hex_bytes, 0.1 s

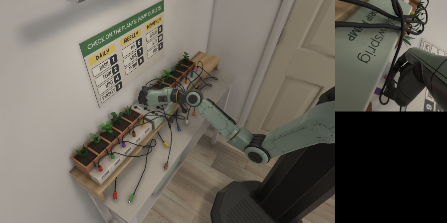R -111 693 810, -58 18 80, -81 -5 -58, 0, tips 23 42 129, 25 67 131, 8 54 76, -14 52 67. Base. Camera 884, 0 72 70, 100 0 0

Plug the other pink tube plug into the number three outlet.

8088057FA800800800FFF8017ED80D7FD81380D800800800800800800800800800
